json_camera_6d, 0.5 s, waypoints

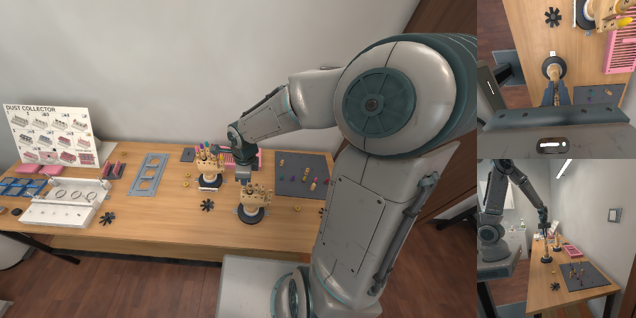R 19 73 675, 2 63 78, 8 -78 63, 8. Base. Camera 784, 0 -66 -75
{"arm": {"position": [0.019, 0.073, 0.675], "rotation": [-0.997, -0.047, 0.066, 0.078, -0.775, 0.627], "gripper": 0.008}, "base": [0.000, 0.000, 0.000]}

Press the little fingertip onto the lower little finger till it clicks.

{"arm": {"position": [0.019, 0.080, 0.682], "rotation": [-0.997, -0.048, 0.067, 0.080, -0.776, 0.626], "gripper": 0.000}, "base": [0.000, 0.000, 0.000]}
